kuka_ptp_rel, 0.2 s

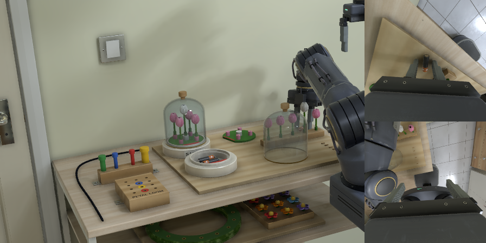R joints 92 -44 99 81 24 93 10, 377 -8 342, 0 0 -100, 0 -100 0, 110. L joints -14 83 9 25 -33 88 -29, 647 53 26, -11 14 -98, -79 -62 0, 36. Torso joints 538. Base. Camera -1097 894 673, 93 -22 -30, -25 -97 -7

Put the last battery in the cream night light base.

L: PTP_REL {A1 -0.05, A2 0.04, A3 0.01, A4 0.01, A5 0.03, A6 0.06, A7 0.05}
L: GRIP(0.0)
